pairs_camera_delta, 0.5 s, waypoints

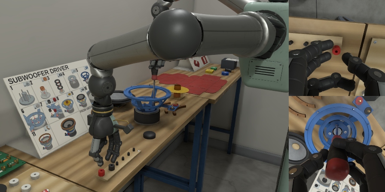R 47 -134 1241, -8 96 28, 35 29 -89, 26, tips 0 -22 145, 23 2 141, 0 21 145, -23 4 144. L -123 190 855, -2 95 31, -48 26 -84, 18, tips 0 18 145, 23 -15 147, 0 -17 146, -23 20 108. Base. Camera 1380, 3 -95 -32

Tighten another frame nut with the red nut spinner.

R: position x=+3 y=+0 z=-2 rotation rx=-1.8 ry=+60.3 rz=+20.2 grip=-14 thumb thumb_x=+0 thumb_y=+9 thumb_z=-3 index index_x=+0 index_y=+1 index_z=+0 middle middle_x=+0 middle_y=-9 middle_z=-2 ring ring_x=+0 ring_y=-3 ring_z=-1 | L: position x=+0 y=+0 z=+0 rotation rx=+0.0 ry=+0.1 rz=+0.2 grip=-1 thumb thumb_x=+0 thumb_y=+0 thumb_z=+0 index index_x=+0 index_y=+0 index_z=+0 middle middle_x=+0 middle_y=+0 middle_z=+0 ring ring_x=+0 ring_y=+0 ring_z=+0 | base forward=+0 left=+0 turn_left=+0.0
